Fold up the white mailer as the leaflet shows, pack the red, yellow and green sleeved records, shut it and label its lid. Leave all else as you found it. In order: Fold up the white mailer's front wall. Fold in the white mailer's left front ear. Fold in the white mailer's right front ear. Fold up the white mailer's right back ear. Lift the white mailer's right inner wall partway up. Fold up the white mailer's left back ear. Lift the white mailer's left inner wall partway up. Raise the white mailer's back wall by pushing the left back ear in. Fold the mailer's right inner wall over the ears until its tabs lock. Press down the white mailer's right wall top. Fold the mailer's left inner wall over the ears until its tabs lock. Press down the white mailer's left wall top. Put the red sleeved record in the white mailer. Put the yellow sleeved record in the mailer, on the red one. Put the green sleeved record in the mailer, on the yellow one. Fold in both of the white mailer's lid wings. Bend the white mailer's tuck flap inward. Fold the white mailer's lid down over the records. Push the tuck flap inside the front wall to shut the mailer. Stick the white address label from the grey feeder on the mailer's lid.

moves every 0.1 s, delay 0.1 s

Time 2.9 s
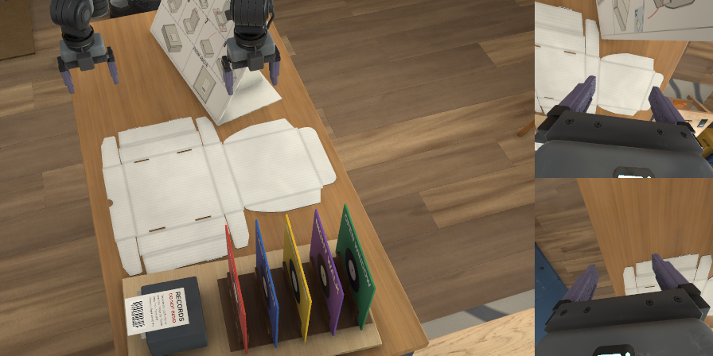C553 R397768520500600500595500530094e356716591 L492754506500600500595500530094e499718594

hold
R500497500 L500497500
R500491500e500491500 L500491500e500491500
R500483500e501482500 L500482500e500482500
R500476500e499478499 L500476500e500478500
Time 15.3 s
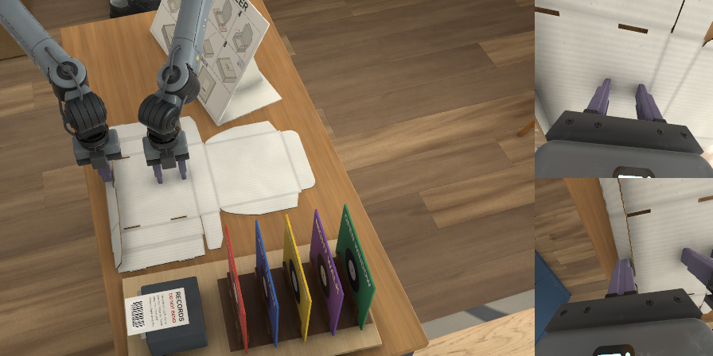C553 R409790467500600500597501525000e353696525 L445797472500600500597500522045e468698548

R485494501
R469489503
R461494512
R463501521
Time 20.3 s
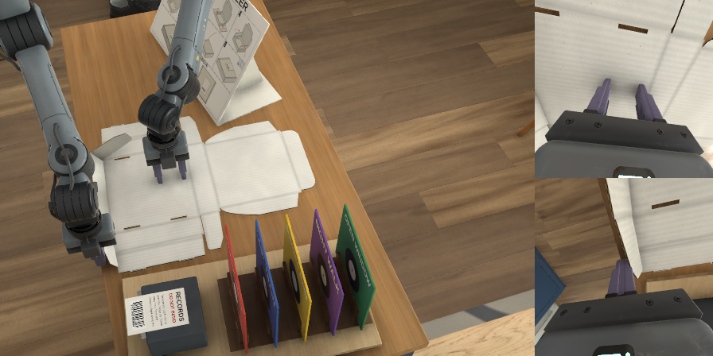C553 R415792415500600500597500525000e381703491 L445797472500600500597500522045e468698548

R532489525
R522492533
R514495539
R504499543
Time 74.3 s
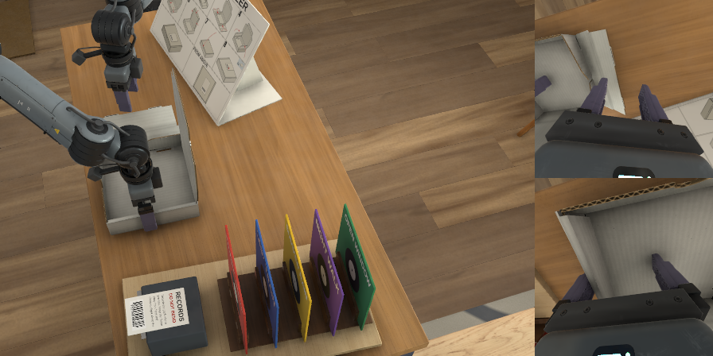C553 R433796448501600497473503596094e360700475 L418773513500600500506500600056e467703586

L496501515500483500500e506500505
L497510515500484500500
L498521513500487500500
R500508500496500499500 L497532509500492500500
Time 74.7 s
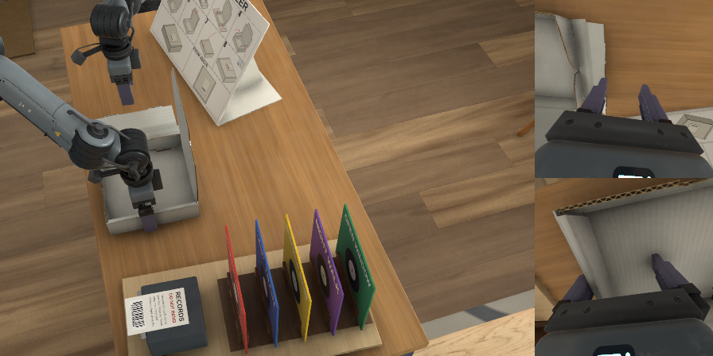C553 R433797448500600500473500596094e361700475 L416775519500600500481500598056e468703589

L499537503
L502523497
L504504491500500500500
L504490486
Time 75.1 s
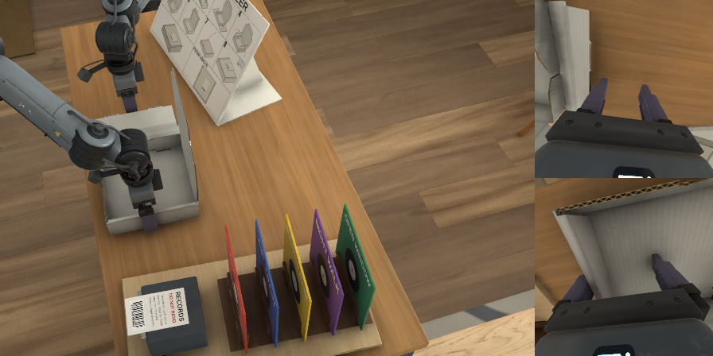C553 R433797448500600500473500596094e361700475 L416788521500600500474500596056e460702591

L505483486
L505480484
L505481483
L505486482
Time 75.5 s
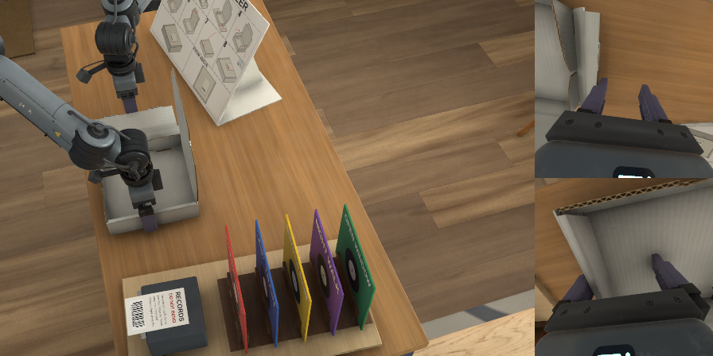C553 R433797448500600500473500596094e361700475 L418782515500600500473500596056e462703588

L506491480
L507492479
L507493480
L506493480
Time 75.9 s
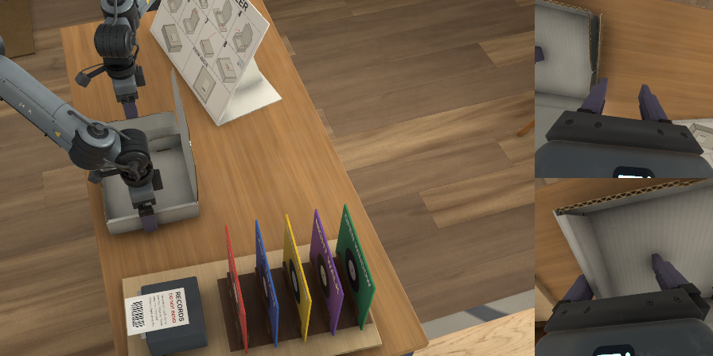C553 R433797448500600500473500596094e361700475 L420777506500600500473500596056e461703582

L506494480
L506499480
L506506481
L506512483
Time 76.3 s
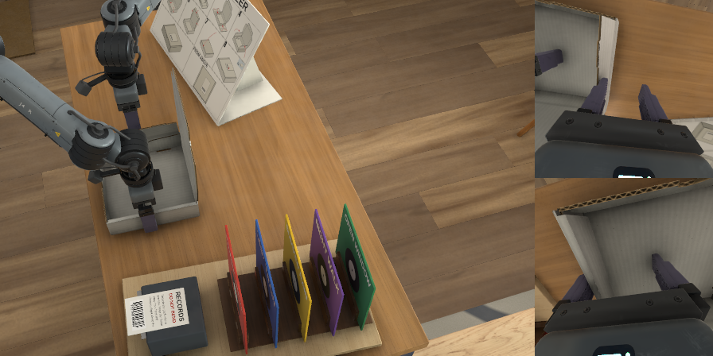C553 R433797448500600500473500596094e361700475 L422775497500600500474500596056e459703576

L505516485
L504520489
L503522494
L501523498e495499494
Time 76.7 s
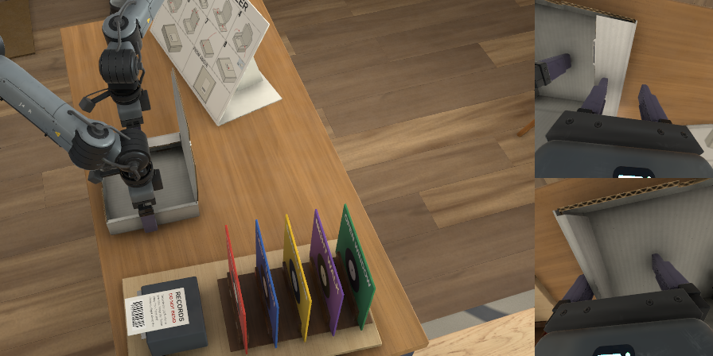C553 R433797448500600500473500596094e361700475 L424782491500600500474500596056e454703571

L501524502
L500524504
L500524506501500500500
L500516505504500501500
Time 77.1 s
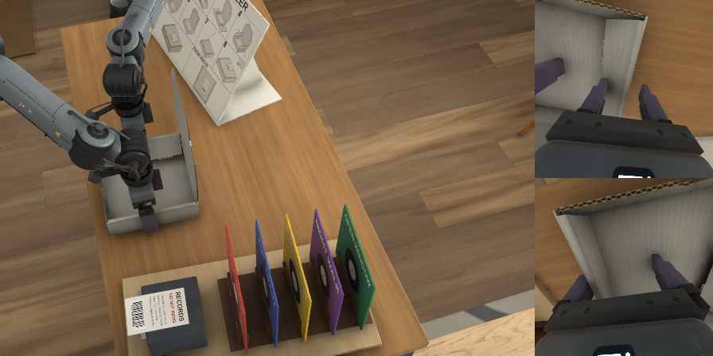C553 R433797448500600500473500596094e361700475 L424791490500600499473501596057e452702569

L501506503507500502500
hold
Le503500497
hold
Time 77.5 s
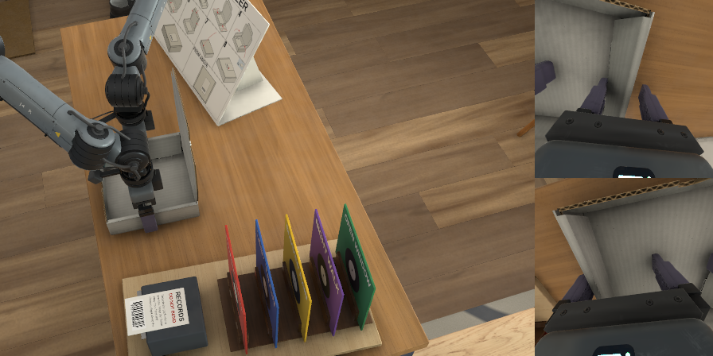C553 R433797448500600500473500596094e362700475 L424794490498600505473495596057e450701565

L500501503501500500460
L500501504501500500460
L500501503501500500460
L500501504501500500460
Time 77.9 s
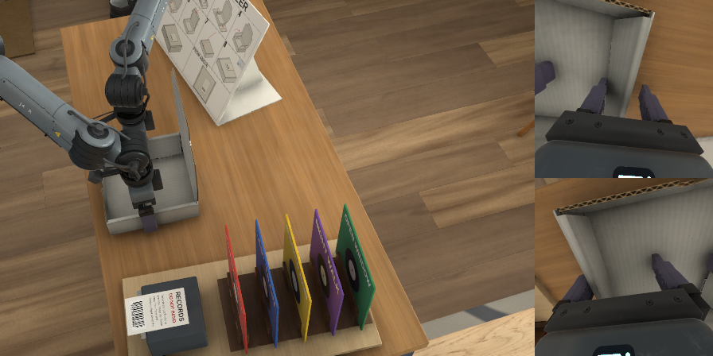C553 R433797448500600500473500596094e362700475 L424794490498600505474495596054e451701565

L499501504501500500461
hold
hold
L499502505500500500500
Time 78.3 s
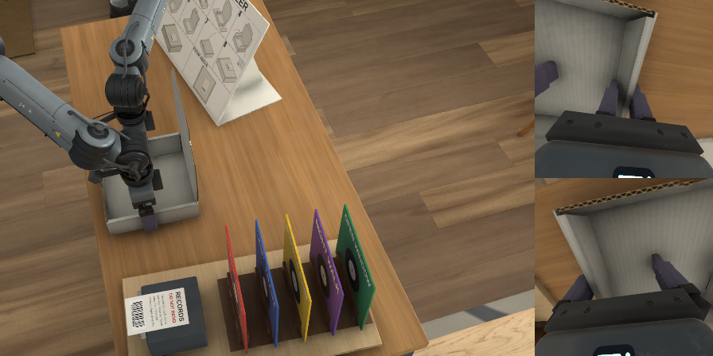C553 R433797448500600500473500596094e362700475 L425794489499600503474496596023e451701565

L500502503497500499500
L500502502495500499500
L501502500495499499500
hold
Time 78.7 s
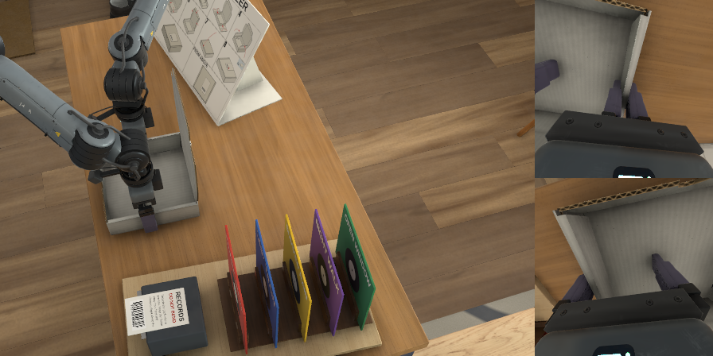C553 R433797448500600500473500596094e362700475 L424794490501600497474504596014e453702569

hold
hold
hold
Le507501499
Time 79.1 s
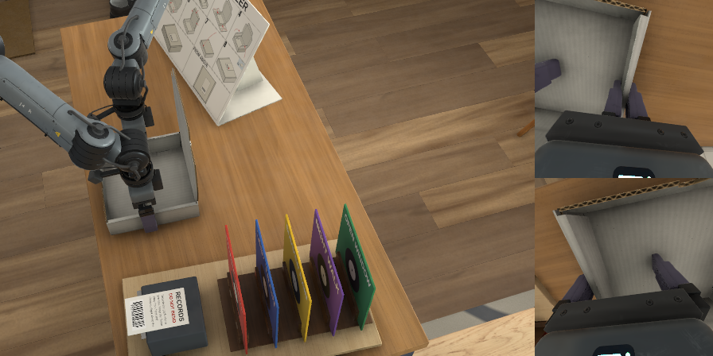C553 R433797448500600500473500596094e362700475 L424794490501600495474505596014e453702569

Le515502497
Le517502496
Le517501495
Le516500493
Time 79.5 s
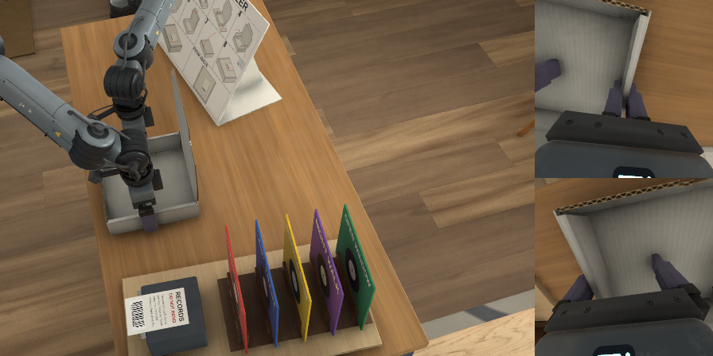C553 R433797448500600500473500596094e361700475 L424794490501600495473505596013e458703568

L500503501503500500500
L500504502507500502500
L500505503510500503500
L500506504511500503500
